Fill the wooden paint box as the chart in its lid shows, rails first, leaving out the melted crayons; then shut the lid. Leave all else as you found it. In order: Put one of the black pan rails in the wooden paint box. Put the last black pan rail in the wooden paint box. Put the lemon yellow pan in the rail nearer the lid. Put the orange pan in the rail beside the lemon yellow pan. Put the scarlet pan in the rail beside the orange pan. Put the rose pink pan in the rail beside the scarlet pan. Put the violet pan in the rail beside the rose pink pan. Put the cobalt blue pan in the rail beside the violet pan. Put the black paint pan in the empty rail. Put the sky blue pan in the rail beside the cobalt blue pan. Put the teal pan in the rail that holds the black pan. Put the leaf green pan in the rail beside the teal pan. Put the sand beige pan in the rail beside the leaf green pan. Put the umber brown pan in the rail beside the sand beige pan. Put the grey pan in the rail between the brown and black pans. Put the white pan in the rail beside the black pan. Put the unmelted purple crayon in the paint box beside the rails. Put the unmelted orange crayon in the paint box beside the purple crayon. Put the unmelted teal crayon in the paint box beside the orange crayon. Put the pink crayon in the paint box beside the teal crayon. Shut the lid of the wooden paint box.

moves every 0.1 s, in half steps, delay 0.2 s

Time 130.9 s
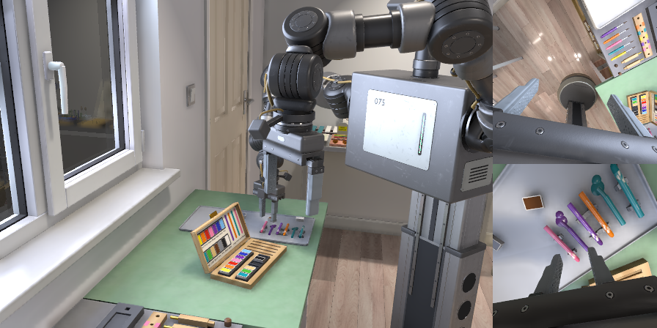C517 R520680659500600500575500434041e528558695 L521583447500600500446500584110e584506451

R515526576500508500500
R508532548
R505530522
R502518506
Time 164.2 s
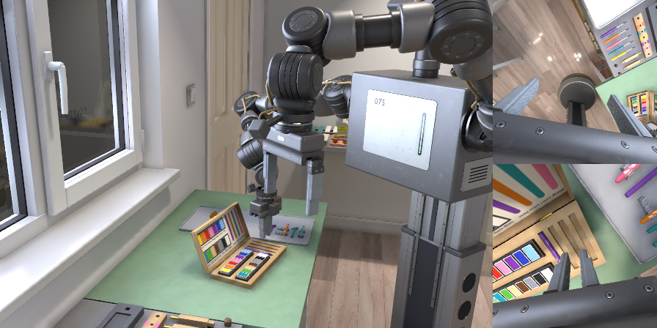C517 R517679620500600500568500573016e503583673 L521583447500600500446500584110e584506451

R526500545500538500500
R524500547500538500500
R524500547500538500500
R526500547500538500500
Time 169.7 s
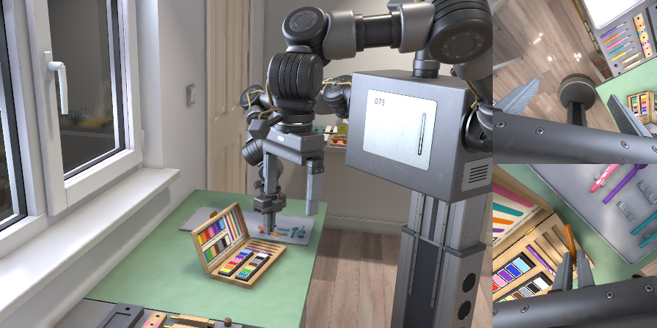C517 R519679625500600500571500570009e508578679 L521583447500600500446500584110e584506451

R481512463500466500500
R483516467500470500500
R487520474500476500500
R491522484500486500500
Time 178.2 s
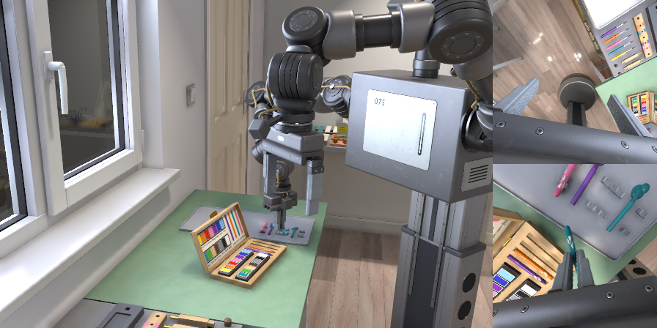C517 R528679631500600500580500560008e512576683 L521583447500600500446500584110e584506451

R469506467500462500500
R469510469500464500500
R471514471500468500500
R475518477500472500500
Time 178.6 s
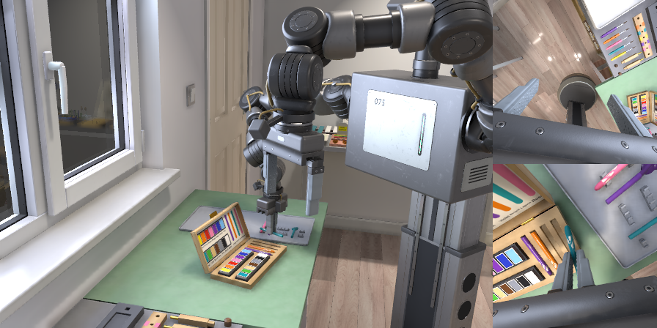C517 R521680625500600500561500579008e507580678 L521583447500600500446500584110e584506451

R483522483500480502500
R492522490500490502500
R496516496500496500500
hold
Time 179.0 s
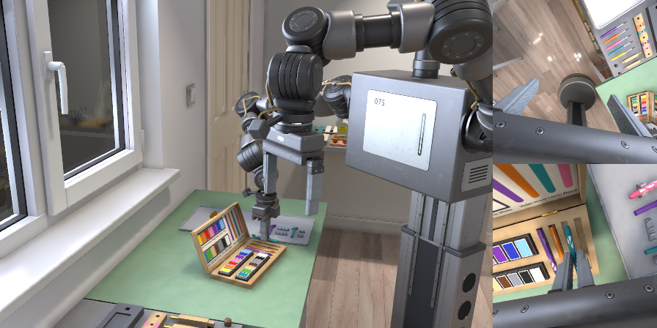C517 R516683620500600500544500590008e504584673 L521583447500600500446500584110e584506451

R500502500
hold
hold
R502502498
R504506498
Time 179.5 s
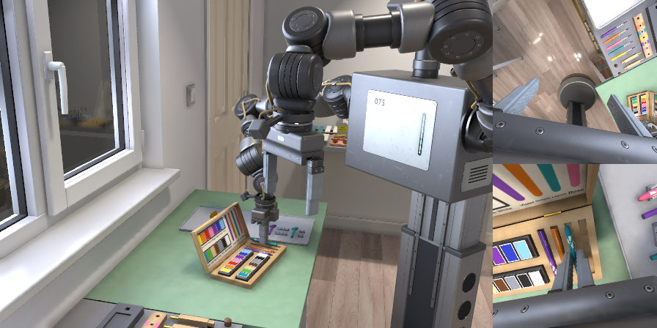C517 R516686619500600500543500590008e504586672 L521583447500600500446500584110e584506451

R504510498
R502510500
R500510500
R500508502
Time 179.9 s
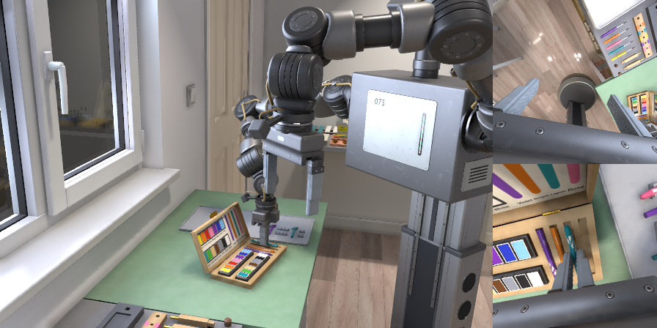C517 R516687619500600500543500590008e504586672 L521583447500600500446500584110e584506451

R500508500
R500506500
hold
hold
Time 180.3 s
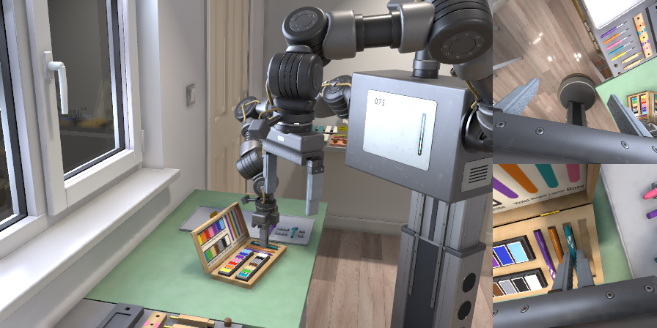C517 R516689619500600500543500590008e504587672 L521583447500600500446500584110e584506451

hold
R500500500500500500504
R500498500
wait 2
R500494500
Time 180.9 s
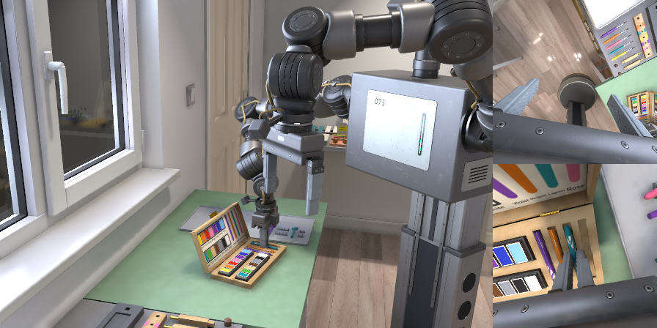C517 R516689619500600500543500590012e504588672 L521583447500600500446500584110e584506451

R500486500
R500474504500504500500
R500464514500512500500
R501462524500522500500
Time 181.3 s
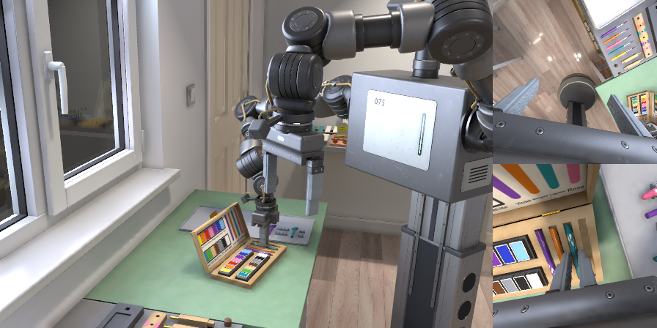C517 R516687619500600500543500590012e504587672 L521583447500600500446500584110e584506451

R501470534500530500500
R501482538500536500504
R501490540500538500500
R501494540500538500500
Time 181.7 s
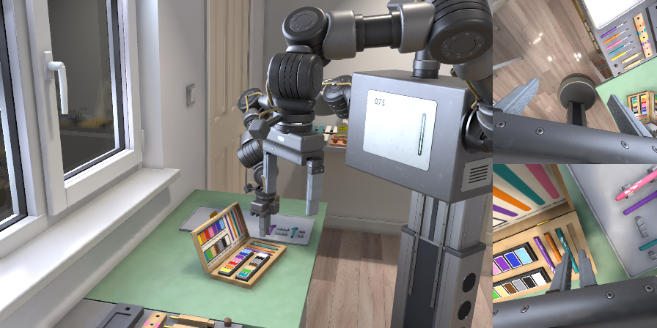C517 R516681624500600500557500582012e506581677 L521583447500600500446500584110e584506451

R501496540500538500500
R501498540500538500500
R501500540500538500500
R501500542500536500500
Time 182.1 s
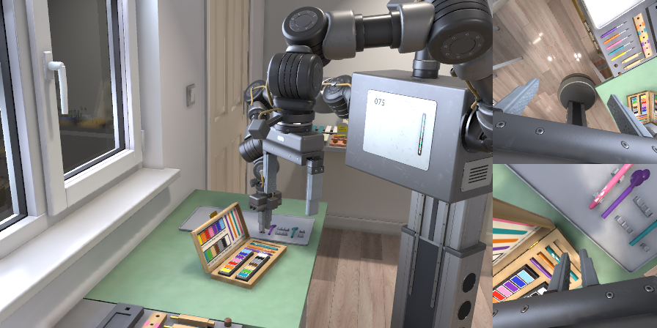C517 R516679632500600500577500563016e511574683 L521583447500600500446500584110e584506451

R501500540500536500500
R501498540500538500500
R501498540500538500500
R501500542500538500500
